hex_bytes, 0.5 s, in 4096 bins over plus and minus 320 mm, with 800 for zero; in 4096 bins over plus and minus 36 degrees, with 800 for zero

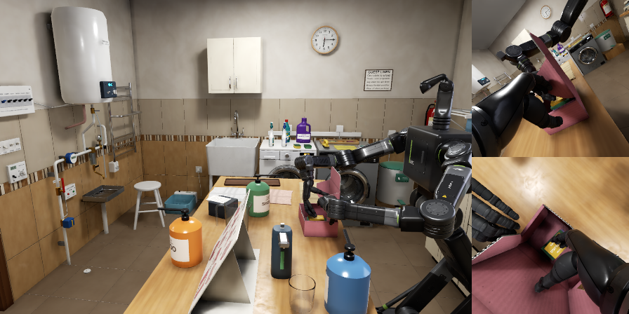R 401 567 1396, 75 61 -26, -66 72 -21, 96, tips 15 -12 123, 21 104 125, 5 108 125, -13 104 122, -28 104 102. L 398 553 1266, 7 83 56, -5 56 -83, 65, tips 15 -6 125, 21 -86 125, 4 -85 125, -12 -88 121, -28 -90 109. Base. Camera 1537, 0 23 97, 100 1 0

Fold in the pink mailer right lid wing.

8008027FF8008008000008047FA8008008008007FA7F28008038087FB80080080085573987B74AB48ADB4DC8008008007FF7F98007FC7F97FF800800800800800800800800800
